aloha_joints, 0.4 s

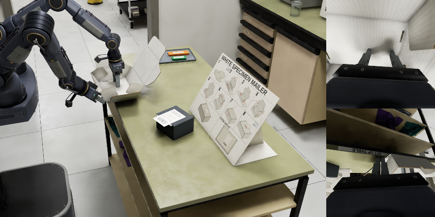R joints 29 39 16 132 -6 -25 -47, 453 -190 873, 61 28 -74, -44 90 -2, 3. L joints -27 68 -21 71 1 48 19, 564 38 835, 0 0 -100, -2 100 0, 55. Torso joints 548. Base. Camera 286 -1654 1740, 25 81 -53, 95 -30 0
[-0.473, 1.193, -0.368, 1.239, 0.012, 0.842, 0.326, 0.50, 0.508, 0.681, 0.284, 2.297, -0.099, -0.443, -0.821, 0.03, 0.548, 0.000, 0.000, 0.000]

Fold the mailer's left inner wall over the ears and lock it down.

[-0.463, 1.210, -0.362, 1.240, 0.010, 0.826, 0.312, 0.50, 0.090, 0.476, 0.011, 2.068, -0.059, 0.300, -0.902, 0.23, 0.547, 0.000, 0.000, 0.000]
